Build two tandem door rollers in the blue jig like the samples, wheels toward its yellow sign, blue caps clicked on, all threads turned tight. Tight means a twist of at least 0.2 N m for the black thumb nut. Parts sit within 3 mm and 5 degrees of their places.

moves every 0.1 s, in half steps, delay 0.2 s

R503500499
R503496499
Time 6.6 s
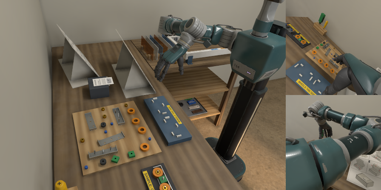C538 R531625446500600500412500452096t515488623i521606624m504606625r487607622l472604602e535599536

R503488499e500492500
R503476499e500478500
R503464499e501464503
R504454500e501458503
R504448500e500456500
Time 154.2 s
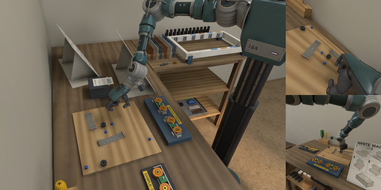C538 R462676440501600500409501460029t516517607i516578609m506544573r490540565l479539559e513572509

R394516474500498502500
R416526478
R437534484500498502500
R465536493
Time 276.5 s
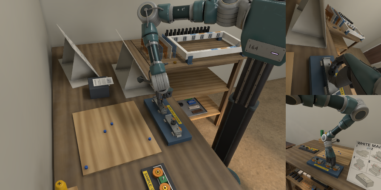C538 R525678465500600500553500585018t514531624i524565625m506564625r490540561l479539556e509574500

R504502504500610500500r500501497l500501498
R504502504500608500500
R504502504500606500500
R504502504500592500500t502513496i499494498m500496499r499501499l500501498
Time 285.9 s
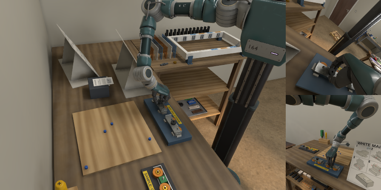C538 R525678465500600500600500496018t515531624i523565625m506563624r490541558l479541553e515569513

R504502502500542502500
R504502502500516500500
Rr499501499
Rt503519494m500492497
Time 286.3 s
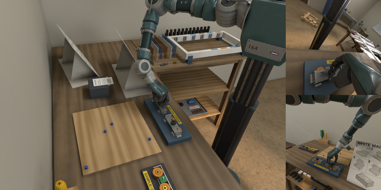C538 R524678465500600500593500463018t514532624i523565625m506563624r490542556l478542551e518566518

Rt502515496i499493498m500494498
R506500505500504502500t501505499i500498500m500498500r501500500
R505498507500508502500t500499500i500501500m500501500
R505496507500510500500t500499500i500501500m500501500
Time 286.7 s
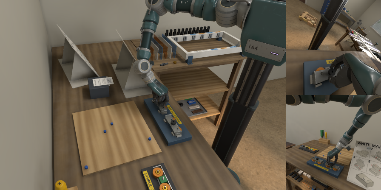C538 R524678465500600500592500461018t514531624i523565625m506564625r490542556l478542551e518566518

R504496504500502500500t501498500i500502500m500502500
R504498502500464500500t501498500i500502500
R506498501500422500500m500501499
R504500496500398500500e468528449
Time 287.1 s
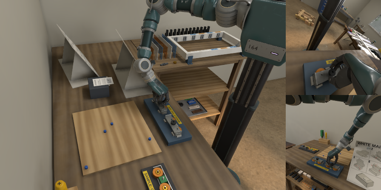C538 R525678466500600500596500473024t514528624i524568625m506567625r491542556l478542551e518566519

R502500496500394500500i500499500
R502498496500394500500
R504498498500394500500
R504500500500394500500e479520448
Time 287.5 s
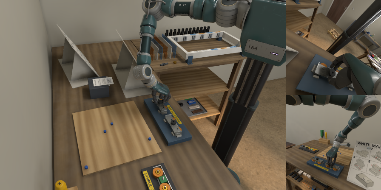C538 R525678466500600500590500545025t514527624i524567625m506567624r491542556l478542551e512572508

R504500500500394500500
R504498500500394502500
R506498499500394502500
R506500501502394500500e491512469
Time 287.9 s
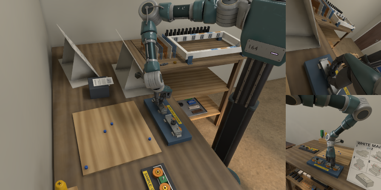C538 R525678465500600499535501594025t515527624i524567625m506567624r491542556l478542551e509575500

R506500501502398500500
R504498500500412500500
R504498500500430500500
R504500500500460500500
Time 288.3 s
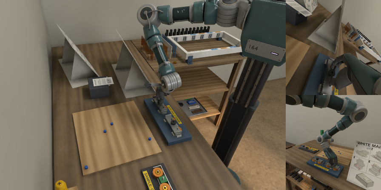C538 R525678465500600500475500597025t514527624i524567625m506567624r491542556l478542551e508577495

hold
hold
Rt500501499
Rt500502500i500498500m500499501r499498510l501497509
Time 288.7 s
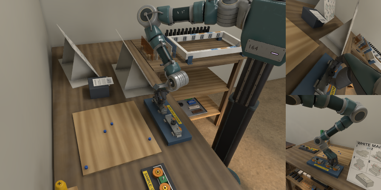C538 R526678465500600500458500591025t514527624i524567625m506567624r491542556l478542551e508578495

R502500500500506502500t500501500i500496500m500497501
R502500498500514502500t500498501
R502500498500526500500t501503500i500499500m500499500l500500502
R502500498500542500500t502517495i499494498m500494497r500500498l500501498
R502500498500568500500t503527490i498489496m500489495r500500497l501500497e499490506
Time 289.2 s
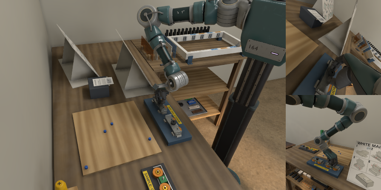C538 R525678465500600500464499593023t514527624i524564625m506565625r490540566l479539560e508578495

R502500500500592500500t502518494i499492497m500493496l501500497
R502500502500606500500t503518494i499491497m499493497r500500497l501500497
R502500502500610500500t503519493i498490496m499491496r500500497
R502500502500610500500t504522492i498489497l500500498
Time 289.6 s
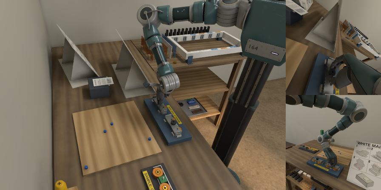C538 R525678465500600500525500597017t514531623i524564625m506564624r490540563l479539556e508576497

R504502502500608500500t504523491i498488496m500490496r500500497l500500498
R504502502500608500500t504522492l500500498
R504502502500608500500t504524491i498487496m500489496r500501497l500501498
R504502502500608500500t504523491l500501498
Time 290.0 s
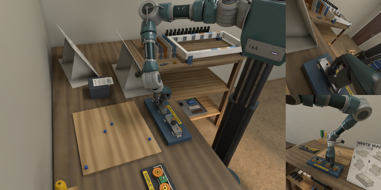C538 R525678465500600500586500551017t514532623i524563624m506563624r490540559l479539554e511573505

R504500502500606500500t504523492m500490497r500501498
R504500502500592500500t503521493i498489497m500491497r500501499l500501499
R504502502500572502500t503520493i498490497m500492497
R504502502500540502500t503517494i498491497r500501499l500501499
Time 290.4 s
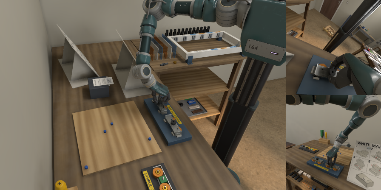C538 R525678466500600501599500488017t514532623i524563625m506563624r490541557l479540552e516568516

Rt503515496i498492498m500493498r499501499
R504502500498502500500t504513496m500494498
Ri498493498r499501499
Rt503512497
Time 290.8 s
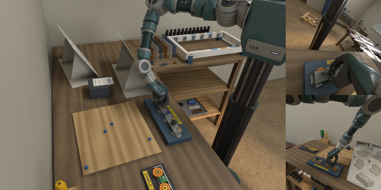C538 R525678466500600501593500463017t514531624i524563625m506564625r490542556l478541551e518566518

Rt502509498i499495499m500496499r500501500
R504500502500500500500t500503499i500498499m500499499r500500501
R504500504500504500500t500500499i501500500m500501500
R504498504500508500500t500499500i500501500m500501500r500499500
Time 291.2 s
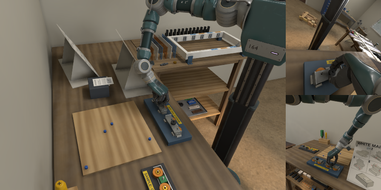C538 R525678466500600500593500462018t515531624i523564625m506564625r490543556l478541551e518566518

R504496502500502502500t500498500i500502500m500501500
R506496501500462502500t500497500i499502500m500502500
R506498501500420500500i500503500m500502500
R504500498500398500500i500502500e468526449
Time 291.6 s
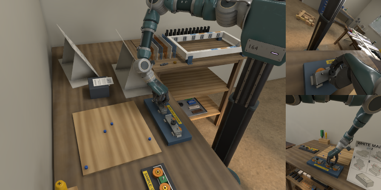C538 R525678466500600500592500461022t514529624i524566625m506567625r490542556l478541551e518566518

R502500496500394500500t500499500r500500501l500499501
R502498496500392500500r500499502
R506500499502392500500t501499501r500500503
R504498498500394500500r500499503l501499505
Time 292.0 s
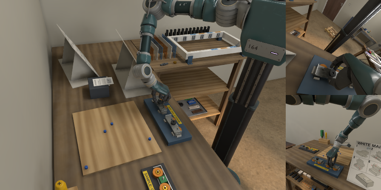C538 R525678466500600500592500538026t514527623i524568625m506568625r490542557l478541551e512572508

R504498500500394500500
R504500500500394500500t500499500r500500502l501499503e486514459
R504500500500394500500r500500502l500500502
R504498498500394500500l500500502
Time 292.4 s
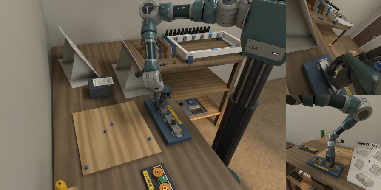C538 R525678466500600500550500587028t515526624i524568625m506568625r490541560l478539555e509576500

R506498501500398502500m500501500r500500502l500500503
R504500500500412502500r500500502
R504500500500432500500r500500502
R502500498500462500500r500500502l501500501
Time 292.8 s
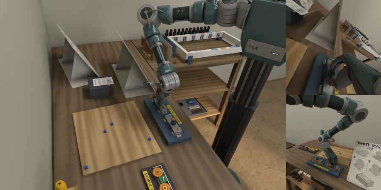C538 R526678465500600500479500598029t515525624i524568625m506569625r490541562l478539558e508578496

R504498498500486502500r500500502e498498496
hold
hold
R502500500500506500500t500502500i500498500m500498500r500499501
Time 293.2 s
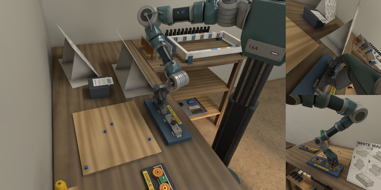C538 R526678465500600500456500590029t515525624i524568625m506569625r490541565l479539559e508578495

R502500498500514500500t500505500i500496500m500495500
R500500498500526500500i500496500r500500501
R500500498500542500500t500502500i500499500m500498500
R502500500500570500500t501508498i499496499m500497499r500500499l500500499
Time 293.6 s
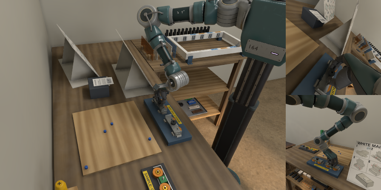C538 R526678465500600500462500592023t515528624i524566625m506566625r490540566l479539559e508578495

R502500500500594500500t503520493i498491497m499492496r500500497l500500497
R500502500500608500500t503525491i498488496m499489495
R500502500502610500500t504526490i498487496m499488495r500500497
R502500502502610500500i498486496r500500497l501501498
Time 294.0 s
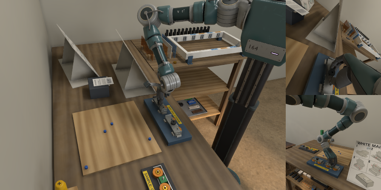C538 R525678465500600500514500599018t514531623i523565625m506564624r490540564l479539558e508577497

R502502502500612500500t505527489i498485495m500487495l501501498e512476541
R504502504500612500500t505525490m500488495r500500497l501501498
R504502502500610502500t505523491i498487496m500490496r500500497l500500498
R504502504500610502500t505521493i498489497m500492497l500500498
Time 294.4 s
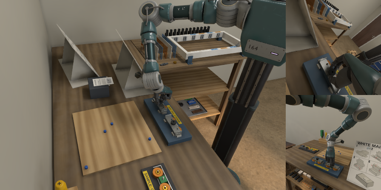C538 R525678465500600500580500560017t514532623i524564625m505563624r490540561l479540555e511573505

R502502504500608500500t504519494i498490497m500493498r500501497l500500498
R502502504500594500500t504517495m500495498l500501498
R504502504500574500500t504515495i499492497
R504502502500542502500t504513496i499493498m501495498r500501499
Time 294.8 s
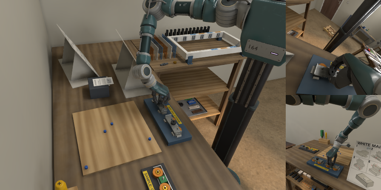C538 R525678465500600501599500489017t514531624i524564625m505563624r490541558l479540552e516568515

Rl500501499
Rt504516496i498491498m500493498r499501499
Rt503517495i498490497r499501499
R504502502498500500500t502513496i499493498m500494498
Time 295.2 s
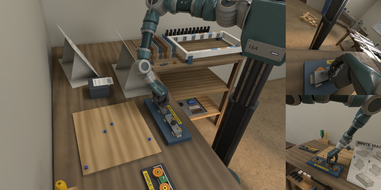C538 R524678465500600501593500463018t515531624i524564625m506564624r490542556l478542551e518567518

R504500504498504500500t501504499i500498499m500498499r501500500
R506500505500506500500t500499500i500501500m501501500
R506498505502508500500t501498500i500501500m500501500
R506496505500500500500t501498500i500502500m500502500
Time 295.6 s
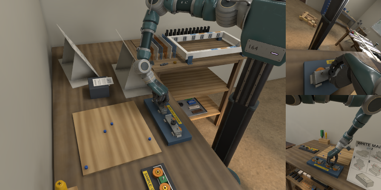C538 R524678466500600500592500461019t514531624i524565625m506564625r490542556l478542551e518566519

R504498502500464500500t501498500i500503500m500502500
R504498500500422500500
R502500496500398500500i500501500m500501499
R502500496500394500500t500499500r500499501l500499501e471526447
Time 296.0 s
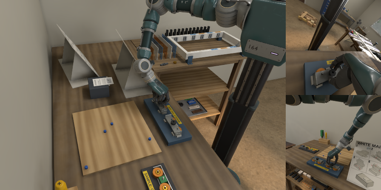C538 R525678466500600500599500483025t515528624i524568625m506567625r491542556l478542551e516568516

R504500496500394500500t500499500r499499502
R504498498500392500500t500499500m500500501l500500502
R506498501500392500500t500499500m500500501r500499502l500500503
R504498498500394500500t500499500i500501500r500500502e484518456
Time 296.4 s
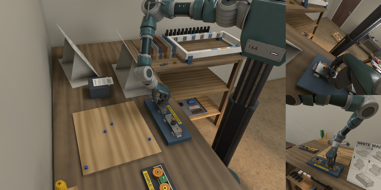C538 R525678466500600500589500546026t515527624i524568625m506568624r490541557l478541552e511573506

R504500498500394500500r500500502
R504500498500394500500r500500502
R504500500500394500500r500500502l500499501e490506473
R504498500500396500500m500501500r500500504l500500502
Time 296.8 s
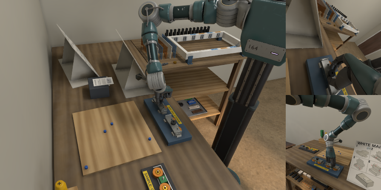C538 R525678465500600500533500594028t515526624i524569625m506568625r490541560l478541554e509577498

R504498498500410502500
R504498500500432502500l500500502
R504500500500462500500t500499500r500500502
R502500500500486500500r500500502l501498503
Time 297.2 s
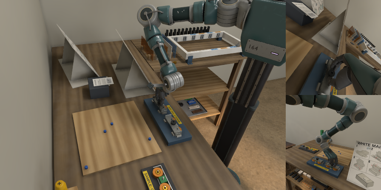C538 R526678465500600500466500594028t515525624i524569625m506569625r490540564l478541556e508578495

Ri499500500
hold
Rt500502500i500498500m500498500
R502498496500506500500t500504500i500496500m500495500
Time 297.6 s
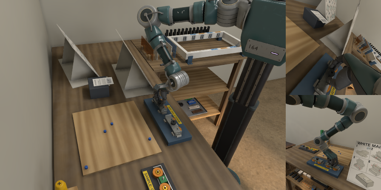C538 R526678465500600500456500590029t515525624i524569625m506569625r490540566l479539559e508578495

R503498494500514500500i500496500
R500498496500526500500t500503500i500496500m500496500
R502500498500542502500t500500501i500501500m500499500
R502500500500570502500t501507498i499496499m500495498r500500499l500500499
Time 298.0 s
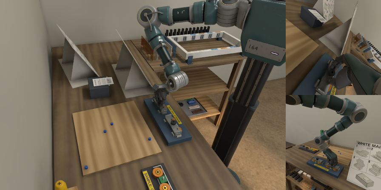C538 R525678465500600501465500594022t515528624i524565625m506565625r490540566l479539559e508578495

R502502500500594500500t502520494i498490497m499490496r500500497l500500498
R502502500500606500500t503529488i498485495m499485493l501500497
R502502500500610500500t503526490r500500497
R502502500500610500500i498485495m500486494r500500497l501501497
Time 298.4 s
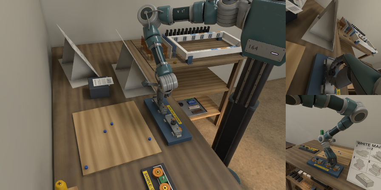C538 R525678465500600500533500594017t515532623i524564625m506563625r490540563l479539557e508577497

R502502500500610500500t503524491i498486496m500487495e513480539
R502502502500610500500t503522492i498487496m500488496r500500497l500500498
R502502502500610500500t503520493i498489497m499489496r500500497l500500498
R502502502500610502500t503517494i498490497m499491496l500500498
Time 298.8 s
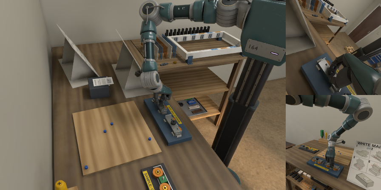C538 R525678465500600501590500543017t515531624i524564625m507563625r490540560l479540554e511574505

R502502502500606502500t502515495i499492498m499492497r500501497l500501498
R502502502498592502500t502513496i499492498m500493498
R502502502498572500500l500501499
R502502502500542500500t502512497r499501499l500501499
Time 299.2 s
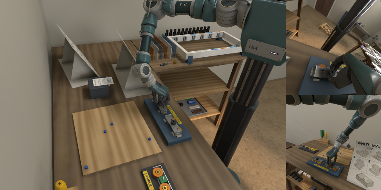C538 R525678465500600501598500481018t515531624i524564625m506563625r491541557l479540552e516569515

Ri499493498
R502502500t502511497i499494498r499501499
Rm500493497r500502499
Rt502508498i499496499m500495498r500501499
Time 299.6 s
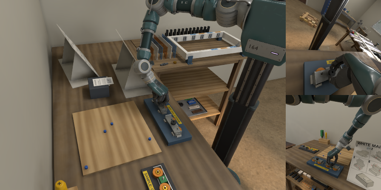C538 R525678466500600501593500463019t514530624i524564625m507564625r490542556l478541551e518567518

R504502504498502502500t501503500i500498500m500498500r500499500
R503500506500506502500t500499500i500501500m499500500
R504498504500508502500t500499500i500501500m500501500
R504498504500500500500t500498500i500502500m500501500
R506498503500462500500t500497500i500502500m500501500
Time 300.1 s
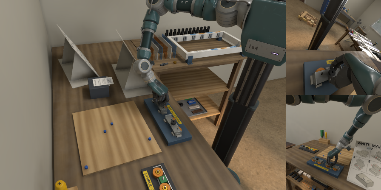C538 R525678466500600500591500459021t514529624i524565625m506566626r490541556l478541551e518566519

R506500501500420500500i500502500m500502499
R504500496500398500500e470528451
R504500496500394500500
R504498496500392500500t501499500r500499502l500499504
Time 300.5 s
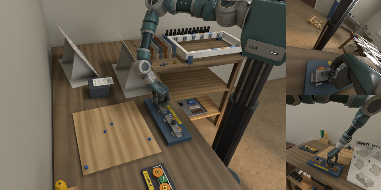C538 R525678466500600500600500501027t513527624i524568625m506568625r490541556l478541551e515570514

R506500501500392500500r500499506l500499503
R504498500500394500500t501499500r500499505
R504500500500394500500l501499504e482516454
R504500498500394500500r500500502l501499504
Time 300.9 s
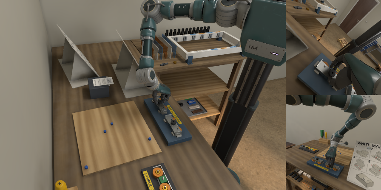C538 R525678466500600500572500569028t514526624i524568625m507569625r490540561l478540554e511575504

R504498498500394500500r500500502
R506498501500394500500i499501500r500500502
R506498503500398502500r500500502l500500502
R504500500500412502500r500500502
